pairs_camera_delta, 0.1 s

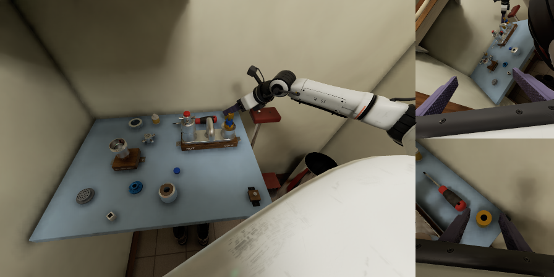R 108 -131 703, -45 13 89, 75 -49 45, 67. L -341 200 44, 17 -42 89, 70 69 19, 128. Base. Head -30 48. Camera 497, 0 -67 -74

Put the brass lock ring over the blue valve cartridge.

R: position x=+0 y=+2 z=+2 rotation rx=+0.0 ry=-0.1 rz=-0.2 | L: position x=+0 y=+0 z=+0 | base forward=+0 left=+0 turn_left=+0.0
